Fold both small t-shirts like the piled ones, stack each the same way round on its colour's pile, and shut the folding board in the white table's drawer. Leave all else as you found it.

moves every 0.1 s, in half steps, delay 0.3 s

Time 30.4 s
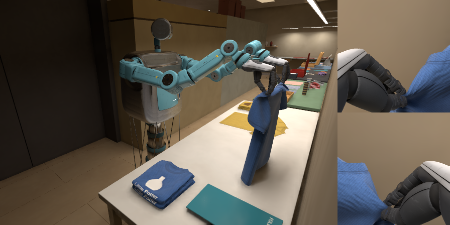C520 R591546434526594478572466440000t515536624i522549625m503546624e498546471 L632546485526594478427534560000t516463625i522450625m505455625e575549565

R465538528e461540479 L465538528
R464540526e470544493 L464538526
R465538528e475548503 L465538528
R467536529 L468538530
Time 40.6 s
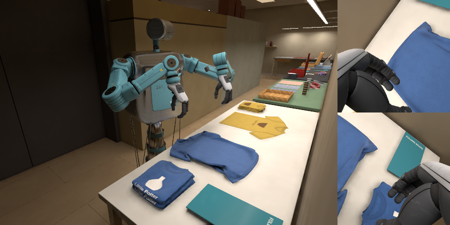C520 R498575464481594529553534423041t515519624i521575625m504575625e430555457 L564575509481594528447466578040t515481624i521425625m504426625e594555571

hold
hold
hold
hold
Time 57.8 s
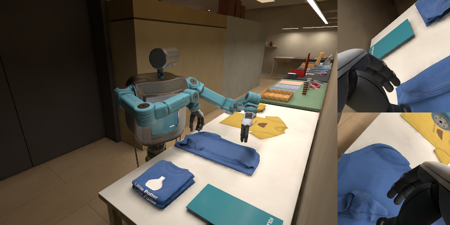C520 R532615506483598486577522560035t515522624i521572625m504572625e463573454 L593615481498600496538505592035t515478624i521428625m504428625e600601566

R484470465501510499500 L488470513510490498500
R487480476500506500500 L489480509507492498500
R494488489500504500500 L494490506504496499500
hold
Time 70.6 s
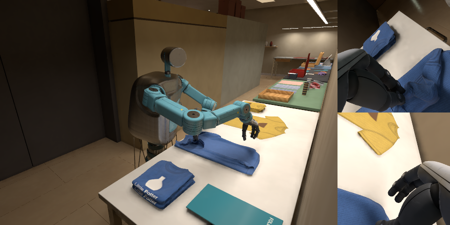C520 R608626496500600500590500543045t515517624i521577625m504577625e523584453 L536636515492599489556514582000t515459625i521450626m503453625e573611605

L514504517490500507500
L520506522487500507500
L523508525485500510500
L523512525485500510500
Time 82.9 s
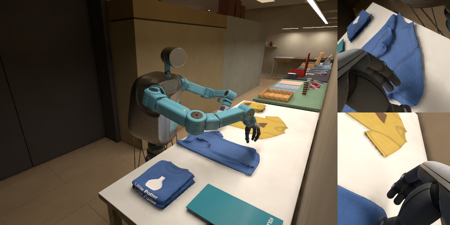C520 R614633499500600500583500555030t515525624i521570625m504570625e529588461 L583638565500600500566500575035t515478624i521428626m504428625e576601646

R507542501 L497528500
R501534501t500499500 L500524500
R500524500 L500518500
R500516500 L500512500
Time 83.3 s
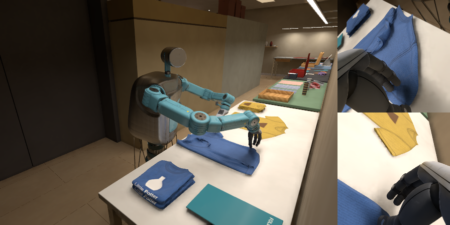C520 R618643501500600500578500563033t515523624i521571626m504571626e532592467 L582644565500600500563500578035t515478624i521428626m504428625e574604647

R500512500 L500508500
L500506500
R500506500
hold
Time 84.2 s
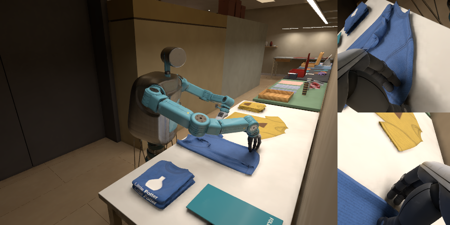C520 R618647501500600500578500562033t515522624i521570626m504570626e532594468 L581648565500600499563500577034t515478624i521429625m504429625e573605647

R497506497t500505500i500496500m500496500 L499506496t500495500i500505500m500505500
R497506497i500495500m500495500 L497504497i500504500m500504500
Rt500505500i500495500m500495500 L497504497t500496500i500505500m500504500
R497506497t500505500i500495500m500495500 L497506497t500496500i500505500m500504500
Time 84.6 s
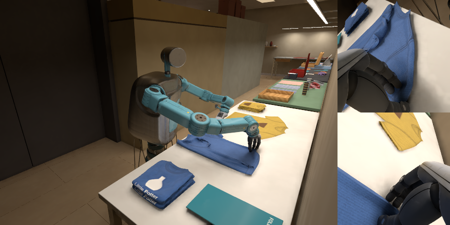C520 R618647500500600500578500562022t515526624i521564625m504563625e532593467 L581648564500600499563500577022t515472624i521435625m504434625e573605646

Rt500505500i500495500m500495500 L497506497t500495500i500505500m500504500
R497506497t500506500i500495500m500495500 L497506497t500495500i500505500m500504500
R497506497t500506500i500495500m500495500 L499506499t500495500i500505500m500504500
R497506497t500506500i500494500m500495500 L499506499t500495500i500505500m500504500
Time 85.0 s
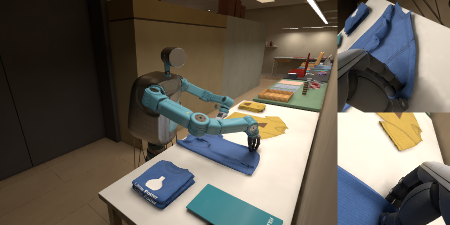C520 R617647500500600500578500562012t515530625i521558625m504557625e531593467 L580647563500600499563500578012t516467625i521440625m504439625e573606645

R497506497t500507500i500494500m500494500 L499506499t499495500i500505500m500504500
Rt500507499i500493498m500494499 L499506499t499495500i500505500m500504500
Rt500505499i500496499m500497499 Lt500494500i500506500m500504501
Rt501516495i499490496m501494497 L501506501t500492499i500506499m500505500
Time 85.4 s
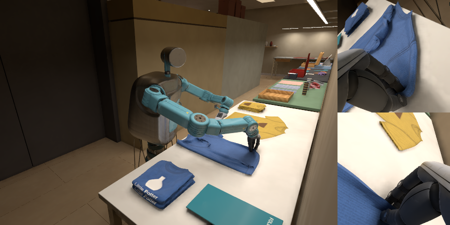C520 R617647500500600500578500562003t515534625i521552626m504552626e531593466 L579647562500600499563500578002t515461625i521445626m504444625e574606645

Rt503528489i498482492m501491495 Lt500497499i500502499m500506500
Rt504536482i497477488m501488493 Li499501499m500506499
Lt501488496i499508497m500503498
Rt504536483 Lt502475491i498515494m500506496
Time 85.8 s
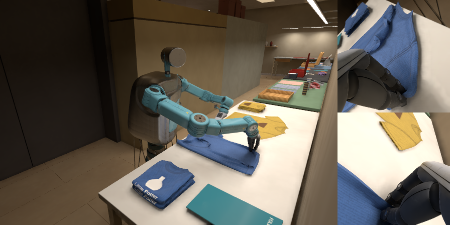C520 R617647500500600500578500562000t515535625i521550625m504551626e531593466 L579647562500600499563500578000t515462626i522447626m504448626e574606645

Lt504464484i497522490m501509494
Lt504462482i497524489m501510494
Li497524488
hold
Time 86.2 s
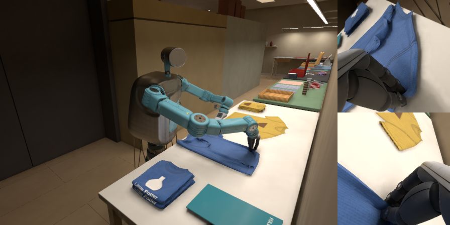C520 R617647500500600500578500562000t515536625i522549625m505551626e531593466 L579647562500600499563500577000t515461626i522448626m504449625e574606645

Lm500510494
R499506499 L500502500
R499502499 L499496499
R497498497501498499500 L496486496501500499500
R497494494 L493472490501500499500
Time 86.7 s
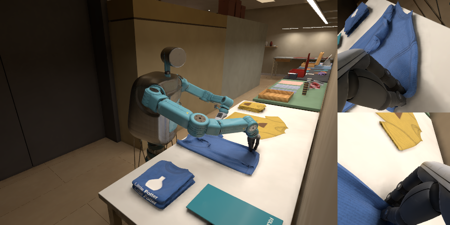C520 R617647500500600500578500562000t515536625i522549625m505551626e531593466 L579647562500600500563500578000t514460626i521448626m503450625e574606645

R496488493503500497500 L488462486503500497500e514480488
R497482492504500496500 L486456483504500499500e517476483
R496482490504498496500 L481456479504500499500
R494484489504498496500 L478458474504500496500
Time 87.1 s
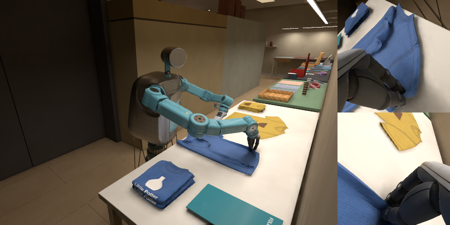C520 R617646499501600501578499563000t515536625i522549625m505551626e530593464 L578643560501600501563499578000t514460626i521448626m502450624e575604643

R493486487506498494500 L475462471506500494500
R494486486506498491500 L474464469507498496500
R493486485507498493500 L472468465506498497500
R493488485507496493500 L471470464507500496500
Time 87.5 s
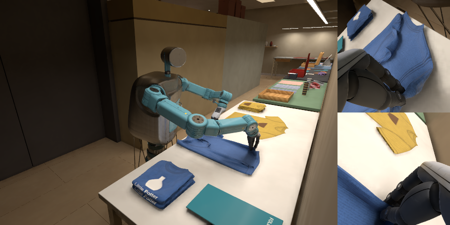C520 R616643497504600504577494564000t515536625i522549625m505551626e527593461 L574634556504600504563494577000t514460626i521448626m502451624e579600637

R491492483507496493500 L470474462507500496500
R491492483507496493500 L467478460506500494500
R491494483507498493500 L465484458507498493500
R491494483508498491500 L465486458508498494500
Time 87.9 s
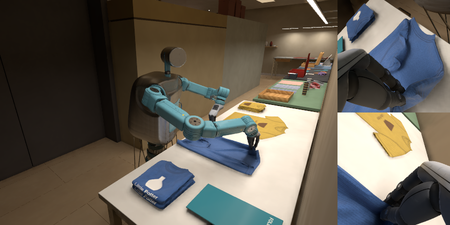C520 R614640494510599509575486565000t515536625i522549625m505551626e523594457 L568627548507599509562488577000t514460626i521448626m502451624e582596627

R490496482508496491500 L465490458508500494500
R491498480508496491500 L462496458508500494500
R491500480508496491500 L465502458507498493500
R491502480508498491500i497479489 L465506458507498493500
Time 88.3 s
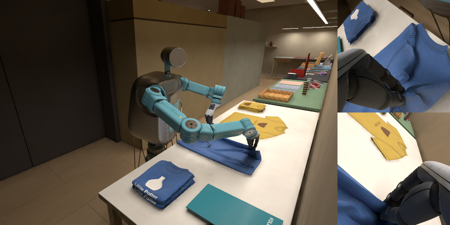C520 R612638490516598515572478565000t515536625i522549625m505551626e518596454 L561624540512598515561481577000t514460626i521448626m502451624e583593614

R491504483507498493500 L465510458506500494500
R491506483507496493500 L465516458507500496500
R493508482507496493500 L468522461507498496500
R493510485507498493500 L470528462506498494500
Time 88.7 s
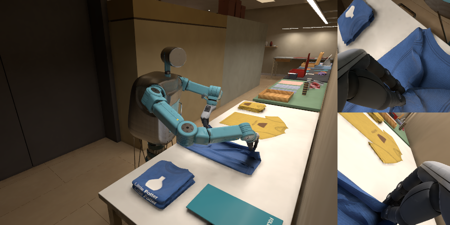C520 R611638487522595521569470566000t514537625i521549625m505550626e514599453 L553624531516596521559473576000t514460626i521448626m502451624e581591601

R494510486507498493500 L471534467506500494500e484496456
R494514486506498494500 L474538469504500496500e488486463
R494514489504498496500 L480538475504500496500e490482470
R496514493504498496500 L484536482503500497500e493482479
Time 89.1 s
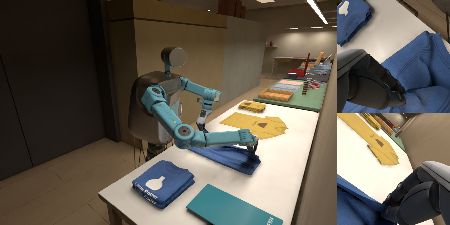C520 R609640483526593526566463565000t514537625i521549625m505550626e512602452 L546629523520594526557467575000t514460626i521448626m502451624e577591591

R497512494 L488532489501500499500e495488485
R499510496 L494526492e496498490
R500506497 L497516494500500500500
R500502500501500499500 L497506497
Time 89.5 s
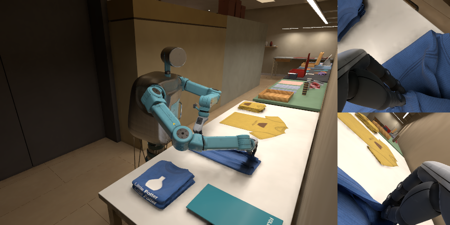C520 R608642481529591530563458565000t514537625i521549625m505550626e510605453 L542637518523593529556463574000t514460626i521448626m502451624e575587585

hold
hold
hold
hold
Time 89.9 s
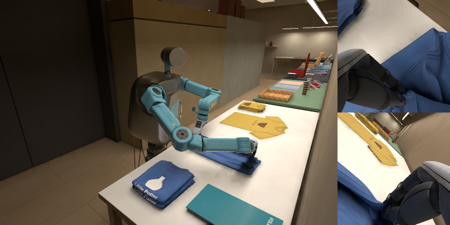C520 R608644481530590530563457565000t514538625i521549625m505550626e510605453 L541640517523593529556463574000t514460626i521448626m502451624e574588585

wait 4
Rt504526488i498486493m500494495 Lt504472487i498517492m502504497
Rt502506496i500504499m499508499 Lt502494496i499498499m501492500
Rt501488499i500518501m499517500 Lt501515499i500483499m501481501
Rt500482500i498518500m500515500 Lt501520499i500482500
Rt500480501i498521499m500516500 Lt501521500i500481499m501483501
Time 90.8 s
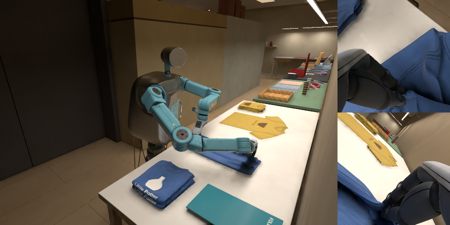C520 R608644481530590530563457565000t515539624i523550625m505552625e510605453 L541640517523593529556463574000t514460625i521447626m503448624e574588585

Rt500490501i499511500m500508500 Lt500510500i500491500m501492501
Rt500497500i500505500 Lt500502500i500497500m501497500
Rt500500501 Li500501500
hold
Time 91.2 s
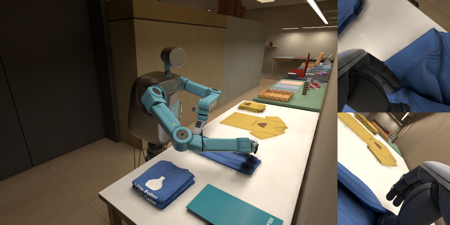C520 R608644481530590530563457565035t515521624i521572625m504571625e510605453 L541640517523593529556463574036t515479624i521427625m504428625e574588585

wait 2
R496500496 L497500497
R493500490499500501500 L494500494
R488498486497500503500t499500499 L493500490
R483496481497500503500 L490500487499500501500
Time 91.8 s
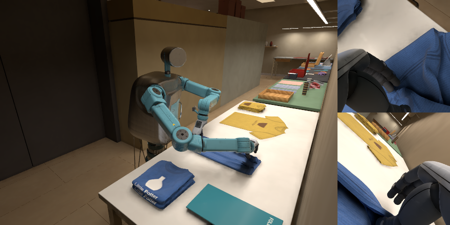C520 R608643481530591530563457565035t515522625i521572625m504572625e510605453 L541640517523593529556463574035t515478624i521428625m504428625e574588584

R477492472497500503500 L486494480497500503500
R471486467496500504500e475480474 L483488478497498503500
R470472471492506509500 L488476486494494503500
R471458481489512514500 L497462497492490506500e514474511
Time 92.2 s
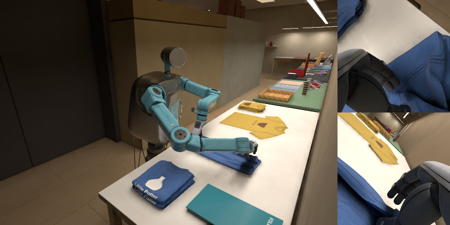C520 R603642475528592528564461566035t515522624i521572625m504572625e507604450 L538639513521594528557465574035t515478624i521428625m504428625e573588582

R472446489486516517500 L507446507490486507500e524456524
R470436491485520519500 L513436512490484507500e529446531
R467434494486520517500 L520438522492484506500e530446540
R467438496489520517500 L532446531493482504500e529458548
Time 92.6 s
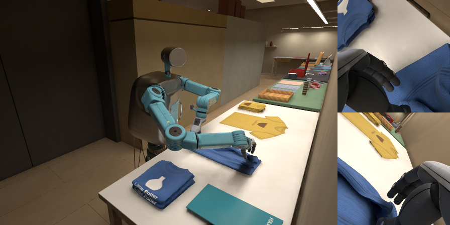C520 R597635471521596519572471563035t515522624i521572625m504572625e501596443 L538632513516595525553470580035t515478624i521428625m504428625e575583583

R470446499492522517500 L543452539496480501500
R472454501493522516500 L553456546499480501500
R472456501495522514500 L557458550499480501500
R470454502495520514500 L557458550499478501500
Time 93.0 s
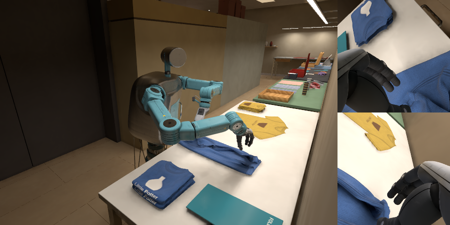C520 R590622470511599508584487553035t515522624i521572625m504572625e496586438 L544620519511597521542476588035t515478624i521428625m504428625e581573593

R469454501495520514500 L557458550500478500500e514490563
R469454501495520514500 L559460551500480500500
R472454501493520516500 L559460551500480500500
R472456501493520516500 L557460550500480500500
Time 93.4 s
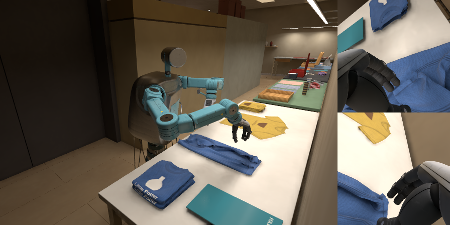C520 R583612470501600502592498539035t515522624i521572625m504572625e495579436 L556610529506598521528478594035t515478624i521428625m504428625e585570608

R475460500496518513500 L549462544500482500500
R477466500496516510500 L542470537500484500500
R483474500497512509500 L532478528500488500500
R489482500497508506500 L523484519500492500500
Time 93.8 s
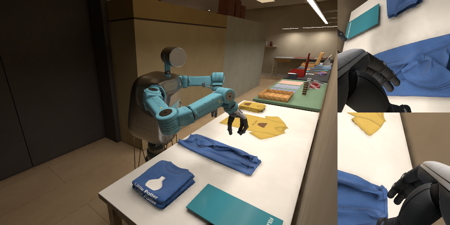C520 R577602470491600499596509525035t515522624i521572625m504572625e495574436 L568602540503598521514479597035t515478624i521428625m504428625e587567620

R494490500 L513490510500496500500
L506496503500498500500
L500500500
hold
